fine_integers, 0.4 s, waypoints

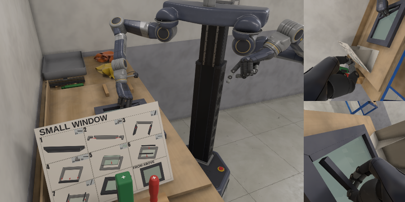R 436 -265 48, 32 -13 -94, 40 92 1, 7, tips 15 35 124, 24 57 125, 7 57 126, -10 43 56, -22 42 51. L 400 302 331, 42 8 -90, -47 87 -14, 0, tips 33 -78 95, 29 -110 121, 6 -40 64, -10 -38 58, -22 -37 54. Base. Camera 1279 430 749, -73 -45 -51, -52 85 -1
43579,-26483,4761,5704,27346,-865,671,1476,3515,12433,2409,5681,12526,694,5690,12574,-994,4283,5604,-2193,4197,5061,39989,30155,33053,-6974,26096,-454,0,3285,-7813,9472,2895,-10968,12108,558,-4002,6376,-983,-3755,5836,-2204,-3721,5414,0,0,0

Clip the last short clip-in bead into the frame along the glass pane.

43574,-26458,4699,5704,27346,-867,1321,1457,3124,12472,2411,6097,12552,673,6099,12600,-1017,4225,5592,-2140,4156,5084,39995,30160,33051,-6977,26097,-465,0,3321,-7829,9493,2904,-11023,12114,562,-3983,6435,-986,-3761,5816,-2184,-3725,5414,4,0,0
